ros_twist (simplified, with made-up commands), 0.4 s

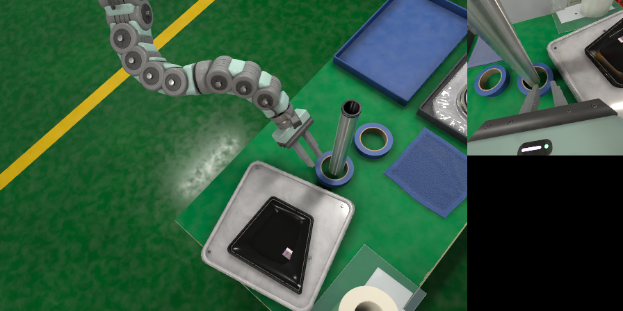R 738 87 65, 67 1 -75, 1 -100 0, 28. Camera 1015 -361 1213, -36 24 -90, 73 68 -12

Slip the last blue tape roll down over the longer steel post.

twist: {linear: {x: -0.060, y: 0.174, z: 0.032}, angular: {x: 0.00, y: -0.02, z: -0.27}}
gripper: {position: 0.044}
